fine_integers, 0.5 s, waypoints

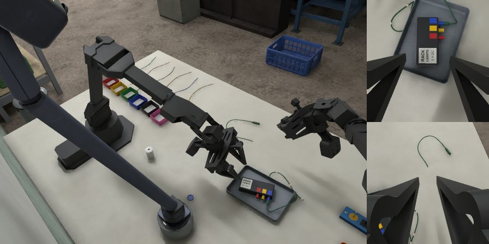R 384 -80 161, 9 68 -73, 99 -13 0, 22. L 219 -52 85, 23 -50 -83, -93 -37 -3, 55. Camera -201 -368 789, 44 58 -69, 72 -68 -11
38396,-7976,16130,-19108,-16774,-7499,2176,21853,-5227,8479,22722,-15538,7087,5453

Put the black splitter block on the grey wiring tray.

38398,-7974,16139,-19112,-16774,-7490,2176,21655,-4756,11387,22767,-15515,7078,5403
